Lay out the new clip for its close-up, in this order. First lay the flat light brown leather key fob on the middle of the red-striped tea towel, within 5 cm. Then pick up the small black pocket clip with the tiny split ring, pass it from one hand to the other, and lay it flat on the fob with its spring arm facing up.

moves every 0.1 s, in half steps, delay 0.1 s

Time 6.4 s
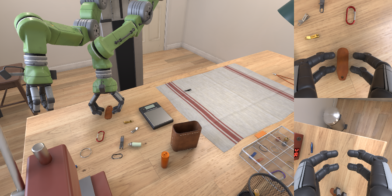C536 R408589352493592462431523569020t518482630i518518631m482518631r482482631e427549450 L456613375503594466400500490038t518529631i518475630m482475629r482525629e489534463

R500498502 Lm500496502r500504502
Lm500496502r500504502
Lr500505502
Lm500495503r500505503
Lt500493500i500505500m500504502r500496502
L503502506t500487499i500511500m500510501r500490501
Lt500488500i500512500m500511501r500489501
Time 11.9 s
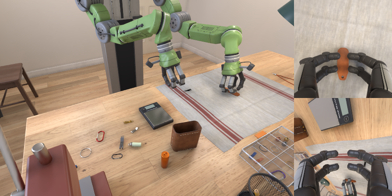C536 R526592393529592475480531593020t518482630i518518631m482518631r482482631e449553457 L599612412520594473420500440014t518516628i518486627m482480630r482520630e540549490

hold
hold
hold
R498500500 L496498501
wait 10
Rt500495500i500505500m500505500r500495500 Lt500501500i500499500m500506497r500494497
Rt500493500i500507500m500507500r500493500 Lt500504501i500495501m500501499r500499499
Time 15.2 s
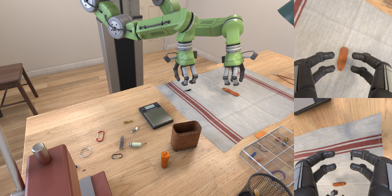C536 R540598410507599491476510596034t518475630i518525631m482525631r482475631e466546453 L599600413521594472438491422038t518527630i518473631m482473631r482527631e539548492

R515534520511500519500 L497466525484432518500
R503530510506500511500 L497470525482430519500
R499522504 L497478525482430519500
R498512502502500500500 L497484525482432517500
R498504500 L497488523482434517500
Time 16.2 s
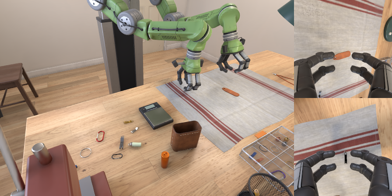C536 R543606414494600498475500597034t518475630i518525631m482525631r482475631e477541449 L599592424525592470546462420038t518527630i518473631m482473631r482527631e534551500

L499498506494484503500
L499498504496490503500
hold
hold
R494504503t500504500i500498500m500498500r500502500
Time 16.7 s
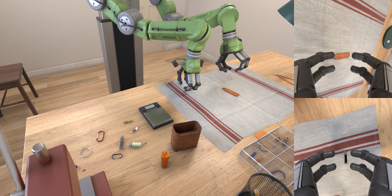C536 R543606414494600498475500597034t518475630i518525631m482525631r482475631e477541449 L599592425526592470555460427038t518527630i518473631m482473631r482527631e534552501

R491512505t500507500i500495500m500495500r500505500
R487518506500498500500i500495500m500495500r500505500
R487520506i500495500m500495500r500505500
R491520505500498500500i500496500m500496500r500504500
R492516503t500501500
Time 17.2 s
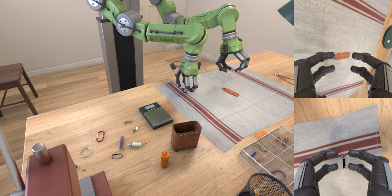C536 R541610415493600498474500597021t518482630i518519631m482519631r482481631e476542450 L599592425526592470555460427038t518527630i518473631m482473631r482527631e534552501

R496512501t500500499i500495498m500495498r500505498
R496510503t500500501i500499500m500499500r500501500
R496506503t500501499i500496498m500496498r500504498
R496504501t500501501i500501501m500501501r500499501
hold
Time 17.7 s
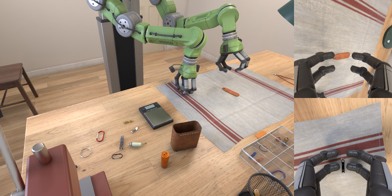C536 R540613416493600498474500597017t518483631i518515630m482515630r482485630e475543451 L600592425526592470555461427038t518527630i518473631m482473631r482527631e534552501

hold
hold
Rt500505500i500495500m500495500r500505500
hold
Rt500505500i500495500m500495500r500505500
Rt500504500i500495500m500495500r500505500
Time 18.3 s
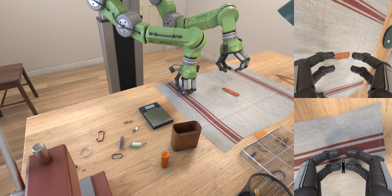C536 R540614416493600498474500597010t518487631i518513631m482513631r482487631e475543450 L599592425526592470555460427038t518527630i518473631m482473631r482527631e534552501

Rt500504500i500495500m500495500r500505500
Rt500504500i500495500m500495500r500505500
Rt500504500i500495500m500499500r500501500
Rt500500499i500499499m500498498r500502498
R496498501t500501497i500497497m500495496r500505496
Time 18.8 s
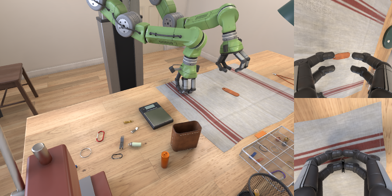C536 R540614416494600498474500597000t518493632i518506631m482509632r482491632e475543450 L599592425526592470555460427038t518527630i518473631m482473631r482527631e534552501

Rt500501498m500496498r500504498
Rt500503498i500495497m500493496r500507496
Rt500501500i500498500m500495498r500504498
R498496502
hold
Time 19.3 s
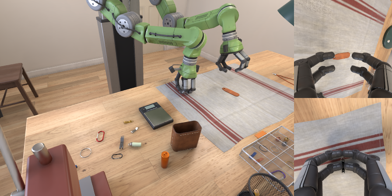C536 R540613416493600498474500597000t518493630i518506630m482509631r482491631e475544451 L599592425526592470555460427038t518527630i518473631m482473631r482527631e534552501

Ri500498499
R498498500t500501499
hold
hold
R498494500496500503500 L488498502501502504500t500495500i500503500m500503500r500497500
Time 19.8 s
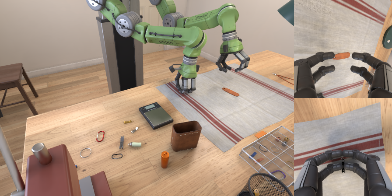C536 R540613416493600498474500597000t518492630i518506630m482509631r482491631e475543451 L599592425526592470555460427038t518527630i518473631m482473631r482527631e534552501

R500488500495498507500 L478500505499504508500t500492500i500505500m500505500r500495500
R500478502491498511500 L467502509498504516500t500494500i500505500m500505500r500495500
R501472504487498512500 L457506512497506521500i500505500m500505500r500495500
R505460503485494510500 L451506513497506525500i500505500m500505500r500495500
R508452501485488506500 L449506511497506525500t500499500i500505500m500505500r500495500
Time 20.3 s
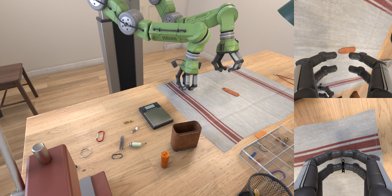C536 R540609416486599491472505596000t518492630i518506630m482509631r482491631e478541452 L592593427513594468557466425024t518520630i518479631m482479631r482521631e533552502

R518446498487478494500 L446506507497508525500t500498500i500503500m500503500
R524448495491470481500 L446506505495508523500t500501500r500499500
R527460494497468476500 L448506503497506521500t500498499i500505498m500504498r500496498
R527474494501468476500 L450506501496504519500t500501500i500501500m500501500r500499500
R524484495503472479500 L457504496498504514500t500498499i500503499m500503499r500496499
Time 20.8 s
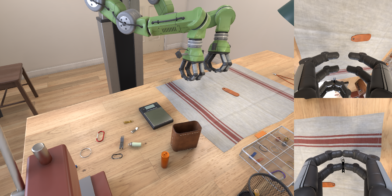C536 R547596414501598481453517586000t518492630i518506630m482509631r482491631e475541455 L578595428492593465558476422018t518518630i518485630m482484630r482516630e531552505

R518492496504478483500 L465504495497504510500t500499501i500498501m500498501r500502501
R514496496504484487500 L471502494499502506500r500502501
R508500499503490494500 L477500493499500504500m500498501
L485500494500500502500
R498498500500498498500 L489500495
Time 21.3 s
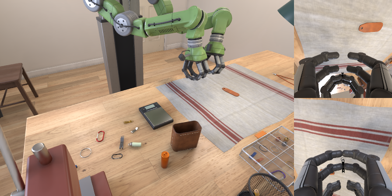C536 R552595413514598485442520579000t518492630i518506630m482509631r482491631e473543454 L570596427485592464558479422018t518517631i518484630m482483630r482517631e529553506

hold
hold
hold
L491500495
L485500490
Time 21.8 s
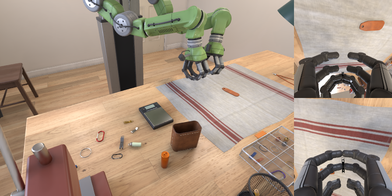C536 R552595413515598485441521578000t518492630i518506630m482509631r482491631e472543454 L569596426484592464559480422018t518517631i518483631m482483631r482517631e529553506

L480502487
L478502485
L478502485
L480500487
L485500490
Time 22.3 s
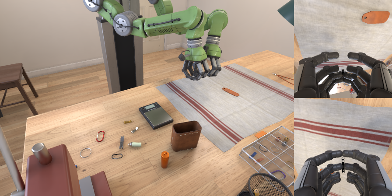C536 R552595413515598485441521578000t518492630i518506630m482509631r482491631e472543454 L564597422484592465558480421018t518517631i518483631m482483631r482517631e528553505

L487500494
L491498495
L494498497
hold
hold
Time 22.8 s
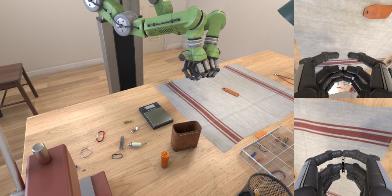C536 R552595413515598485441521578000t518492630i518506630m482509631r482491631e472543454 L562597421484592464559480422018t518517631i518483631m482483631r482517631e528554505

hold
Lt500494500i500505500m500505500r500495500
hold
Lt500495500i500505500m500505500r500495500
Lt500496500i500505500m500505500r500495500
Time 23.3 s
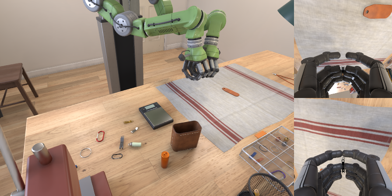C536 R552595413515598485441521578000t518492630i518506630m482509631r482491631e472543454 L562597421484592464558480422009t518512631i518487631m482487631r482513631e528554505

Li500505500m500505500r500495500
Lt500497500i500505500m500505500r500495500
Lt500496500i500505500m500500499r500500499
Lt500496499i500504500m500500499
Lt500500499i500501499m500504498r500496498
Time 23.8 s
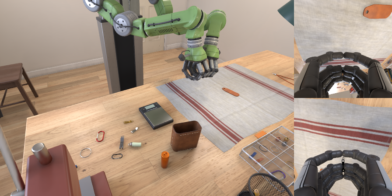C536 R552595413515598485441521578000t518492630i518506630m482509631r482491631e472543454 L562597421484592464559480422000t518507631i518494631m482490631r482510631e528554505

Lt500500498i500502498m500505498r500494498
Lm500505498
Lt500498499i500503498m500505498
Lt500499499i500502499
Rt500500499i500499499m500497498
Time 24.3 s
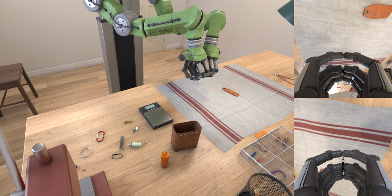C536 R552595413515598485441521578000t518492630i518506630m482509631r482491631e472543454 L562597420484592464559480422000t518508630i518494630m482491631r482509631e528554505

Rt500497500i500504500m500501499r500499499
Rt500492500i500510500m500506499r500494499
Rt500491501i500511501m500508500r500491500
Rm500507500
hold
